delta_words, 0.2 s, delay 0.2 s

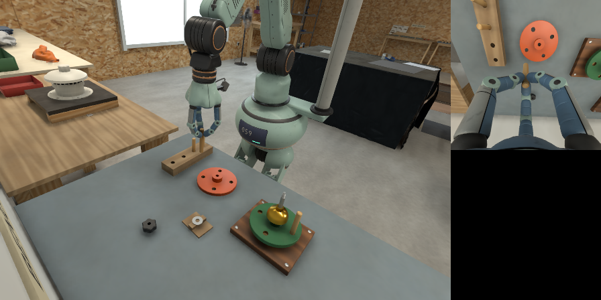R -39 326 586, 0 100 1, 39 1 -92, 6, tips 0 -11 145, 9 5 145, -10 6 145. Base. Camera 1312, 5 55 84, 100 -9 0

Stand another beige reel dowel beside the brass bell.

R right 62 up 11 near 82 ccw 4 open 13t500522486i473485479m527484478 B500500500
